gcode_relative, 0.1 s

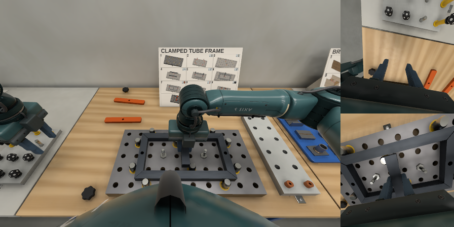R 351 -49 945, 1 1 -100, -1 -100 -1, 25. L 340 392 994, 1 0 -100, 100 -5 1, 48. Base. Head 0 45. Camera 111 0 1351, 71 0 -71, 0 -100 0

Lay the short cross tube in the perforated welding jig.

T1 G91 G1 X-0.6 Y0.1 Z-3.7 A0.0 B2.5 C0.5 S0.4
